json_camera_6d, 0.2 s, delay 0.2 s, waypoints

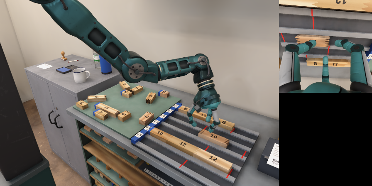R 262 123 822, 6 88 47, -39 -41 82, 59, tips 0 -38 153, 33 19 152, -33 19 152. Base. Camera 579, -5 -89 -46
{"arm": {"position": [0.262, 0.123, 0.822], "rotation": [-0.921, 0.228, -0.317, -0.386, -0.413, 0.825], "gripper": 0.059, "thumb": [0.000, -0.038, 0.153], "index": [0.033, 0.019, 0.152], "middle": [-0.033, 0.019, 0.152]}, "base": [0.000, 0.000, 0.000]}

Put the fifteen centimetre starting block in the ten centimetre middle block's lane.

{"arm": {"position": [0.192, 0.071, 0.907], "rotation": [-0.825, 0.302, -0.478, -0.563, -0.363, 0.742], "gripper": 0.060, "thumb": [0.000, -0.038, 0.153], "index": [0.032, 0.019, 0.153], "middle": [-0.033, 0.019, 0.152]}, "base": [0.000, 0.000, 0.000]}
